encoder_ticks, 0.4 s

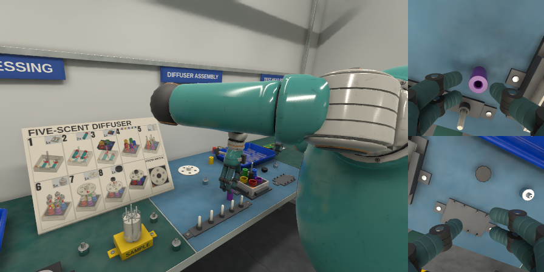R joints 93 75 -91 119 -86 72 -55, 389 -242 130, 0 0 -100, 45 -89 0, 28, tips 0 -23 145, 12 22 146, -12 22 147. L joints 87 41 -87 110 -98 78 11, 371 72 54, -2 6 -100, 25 -97 -6, 29, tips 0 23 146, 12 -23 147, -12 -22 146. Torso joints 485. Base. Camera -69 571 436, 74 -61 -28, -62 -78 5
3102,2904,1015,3407,1065,2865,1428,28,0,-23,145,12,22,146,-12,22,147,3036,2520,1055,3296,934,2936,2177,29,0,23,146,12,-23,147,-12,-22,146,485,0,0,2048

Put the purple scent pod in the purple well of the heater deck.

3102,2904,1015,3407,1065,2865,1428,28,0,-23,145,12,22,146,-12,23,147,3027,2509,1034,3283,918,2914,2177,19,0,17,144,12,-18,146,-12,-18,145,485,0,0,2048
